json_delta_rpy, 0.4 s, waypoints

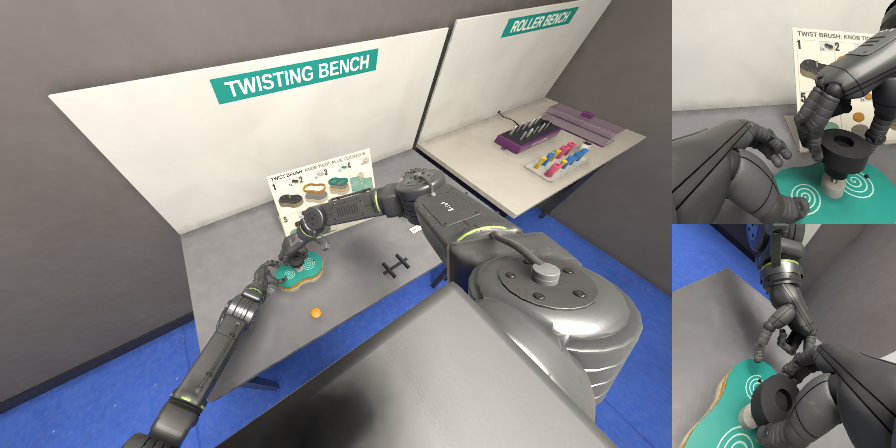R 503 -116 121, 0 0 -100, 21 98 0, 45, tips 13 9 105, 20 67 105, 5 67 105, -8 36 47, -18 35 43. L 501 -56 96, 9 -70 -71, -99 -3 -10, 41, tips 13 -12 104, 20 -67 105, 5 -66 105, -8 -34 56, -17 -33 50. Base. Head -31 52. Camera 119 -40 790, 52 -32 -79, -52 -85 0

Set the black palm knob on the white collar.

{"right": {"position": {"x": -1.1, "y": -1.3, "z": -8.6}, "grip": 0.38, "thumb": {"thumb_x": 1.0, "thumb_y": 19.5, "thumb_z": -3.0}, "index": {"index_x": -0.4, "index_y": -10.5, "index_z": -0.7}, "middle": {"middle_x": 0.1, "middle_y": -8.9, "middle_z": -2.4}, "ring": {"ring_x": -0.1, "ring_y": 0.1, "ring_z": -0.3}, "little": {"little_x": 0.3, "little_y": 0.1, "little_z": 0.1}}, "left": {"position": {"x": -0.2, "y": -8.0, "z": -24.4}, "grip": 0.52, "thumb": {"thumb_x": 0.0, "thumb_y": 0.5, "thumb_z": 0.0}, "index": {"index_x": 0.0, "index_y": -0.3, "index_z": 0.0}, "middle": {"middle_x": 0.0, "middle_y": 0.1, "middle_z": 0.0}, "ring": {"ring_x": -0.9, "ring_y": 0.0, "ring_z": 0.1}, "little": {"little_x": 0.3, "little_y": 0.0, "little_z": 0.0}}, "base": {"forward": -0.1, "left": 0.0, "turn_left": 0.0}, "head": {"pan": 0.1, "tilt": 0.0}}
